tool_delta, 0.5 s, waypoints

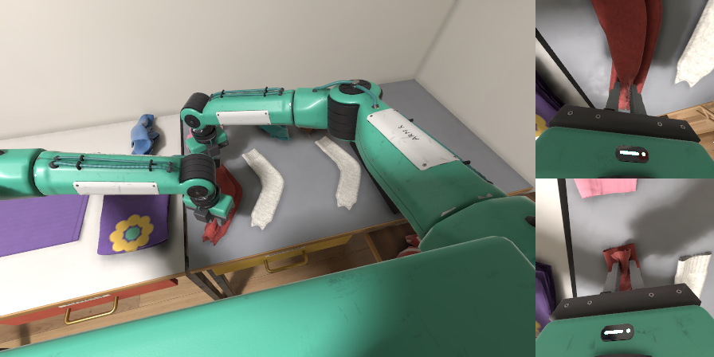R -177 585 484, 0 100 0, 82 0 58, 18. L -142 587 282, 0 100 1, 95 0 -32, 17. Base. Head -12 54. Camera 1412, 0 81 59, 100 0 0

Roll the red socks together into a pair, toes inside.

R500500500500500500517 L500500500500500500518 B500500500
